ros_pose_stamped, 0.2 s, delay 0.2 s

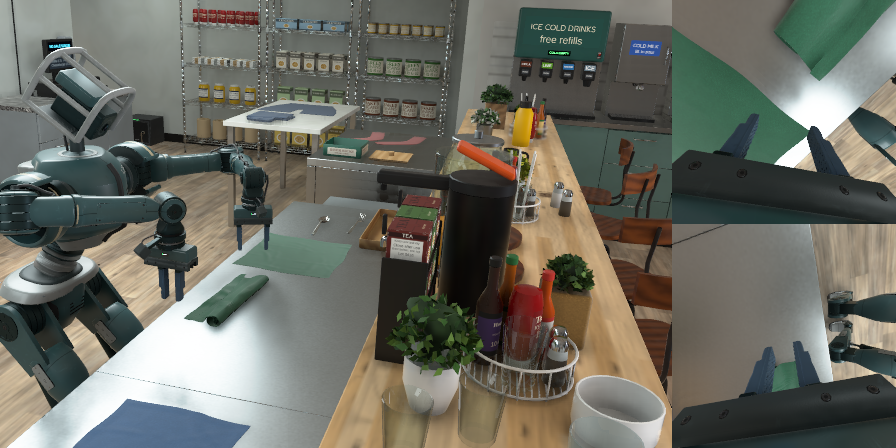R 440 -233 111, -1 1 -100, -100 1 1, 26. L 440 223 71, 0 1 -100, -90 -45 0, 66. Base. Camera 1154 -1410 749, -26 91 -32, 96 29 4
right_pose: {position: {x: 0.4397, y: -0.2335, z: 0.1114}, orientation: {x: 0.705, y: -0.709, z: -0.004, w: 0.000}}
right_gripper: {position: 0.0258}
left_pose: {position: {x: 0.4401, y: 0.2231, z: 0.0713}, orientation: {x: -0.850, y: 0.526, z: 0.003, w: 0.003}}
left_gripper: {position: 0.0656}
base: {forward: 0.0000, left: 0.0000, turn_left: 0.000}

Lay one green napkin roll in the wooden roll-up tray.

right_pose: {position: {x: 0.4397, y: -0.2334, z: 0.1113}, orientation: {x: 0.705, y: -0.709, z: -0.004, w: 0.000}}
left_pose: {position: {x: 0.4403, y: 0.2228, z: 0.0714}, orientation: {x: -0.850, y: 0.527, z: 0.003, w: 0.003}}
base: {forward: 0.0000, left: 0.0000, turn_left: -0.101}
